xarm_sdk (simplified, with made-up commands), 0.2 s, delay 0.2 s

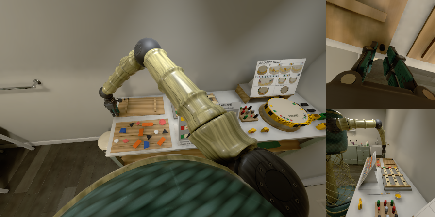R 843 44 37, -1 1 -100, -93 36 1, 26. Base. Head -27 50. Camera 119 -35 818, 58 -29 -76, -45 -89 0
arm.set_servo_cartesian([843.4, 43.5, 37.3, 179.4, 0.2, -111.3])
arm.set_gripper_position(195)
base.move(0.0, 0.0, 0.0)
head.move(-26.9, 49.8)

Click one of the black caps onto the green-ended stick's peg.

arm.set_servo_cartesian([843.0, 43.7, 27.6, 179.8, 0.2, -111.3])
arm.set_gripper_position(0)
